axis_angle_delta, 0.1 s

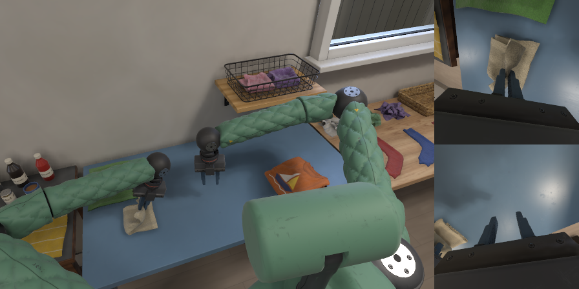R 643 -45 897, 0 -1 -100, -36 -93 1, 40. L 664 225 853, 3 41 -91, -8 -91 -41, 8. Base. Camera -73 221 1714, 71 -29 -64, -39 -92 -1

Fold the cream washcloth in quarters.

right position: 0.0 0.0 0.0
left position: -0.2 -1.2 -1.4; rotation: 0.99 -0.13 0.01 3.0; gripper: 0.5
base: 0.0 0.0 0.0
